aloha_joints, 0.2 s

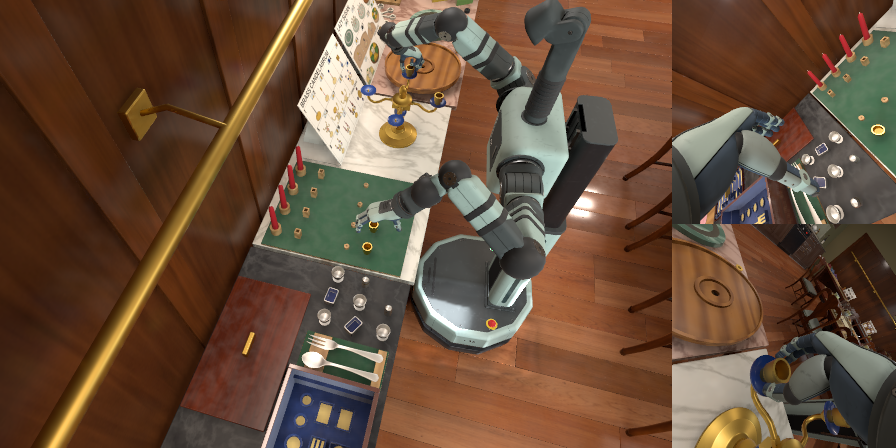R joints 132 0 -27 89 27 -70 105, 414 -443 220, -1 0 -100, -89 -46 1, 35, tips 11 16 104, 20 63 106, 5 64 105, -8 36 48. L joints 170 70 47 115 83 -11 -50, 424 369 355, 0 0 -100, -100 -1 0, 81, tips 13 10 103, 18 -89 104, 3 -89 105, -11 -90 102. Torso joints 716. Base. Camera 389 1034 1344, 12 -55 -83, -98 -19 -2
[2.972, 1.227, 0.826, 2.000, 1.457, -0.197, -0.875, 1.00, 0.013, 0.010, 0.103, 0.018, -0.089, 0.104, 0.003, -0.089, 0.105, -0.011, -0.090, 0.102, 2.312, 0.004, -0.476, 1.545, 0.464, -1.223, 1.838, 0.43, 0.011, 0.016, 0.104, 0.020, 0.063, 0.106, 0.005, 0.064, 0.105, -0.008, 0.036, 0.048, 0.716, 0.000, 0.000, 0.000]

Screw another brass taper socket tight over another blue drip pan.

[2.972, 1.227, 0.826, 2.000, 1.457, -0.197, -0.876, 1.00, 0.013, 0.010, 0.103, 0.018, -0.089, 0.104, 0.003, -0.089, 0.105, -0.011, -0.090, 0.102, 2.312, 0.004, -0.476, 1.545, 0.464, -1.223, 1.838, 0.55, 0.012, 0.011, 0.104, 0.020, 0.067, 0.106, 0.005, 0.068, 0.105, -0.008, 0.034, 0.054, 0.716, 0.000, 0.000, 0.000]
